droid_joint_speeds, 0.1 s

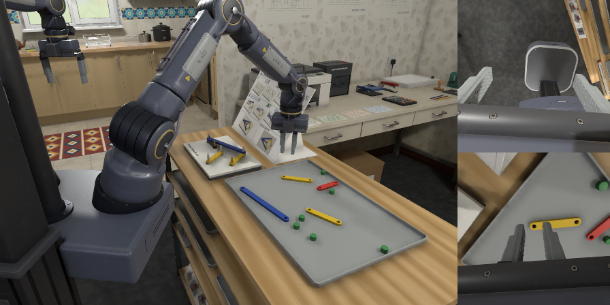R joints 16 39 -39 82 12 52 -40, 419 -534 98, 0 1 -100, -18 -98 -1, 23. L joints -16 9 0 97 -19 80 21, 402 191 327, 0 0 -100, 0 -100 0, 110. Torso joints 557. Base. Camera -544 -484 536, 89 14 -42, 14 -99 -2

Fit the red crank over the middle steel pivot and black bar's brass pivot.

[0.24, 0.03, -0.14, -0.12, 0.20, 0.05, 0.28, 0.79, 0.00, 0.00, 0.00, 0.01, 0.00, -0.01, 0.00, 0.00, 0.002, 0.000, 0.000, 0.00]
